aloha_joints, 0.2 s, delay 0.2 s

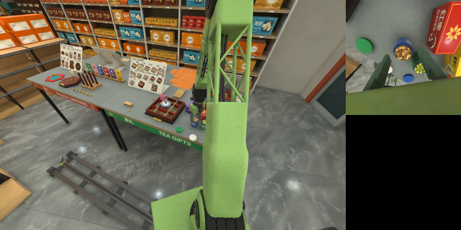R joints 17 34 131 0 15 -39, 620 -174 74, 0 0 -100, 37 -93 0, 68. Torso joints 619. Base. Head -16 43. Camera 20 172 745, 70 -20 -69, -28 -96 0
[0.302, 0.589, 2.290, 0.007, 0.263, -0.686, 0.65, 0.619, 0.000, 0.000, 0.000, -0.280, 0.758]

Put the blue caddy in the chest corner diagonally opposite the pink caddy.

[0.303, 0.637, 2.302, 0.009, 0.203, -0.689, 0.65, 0.620, 0.000, 0.000, 0.000, -0.280, 0.757]
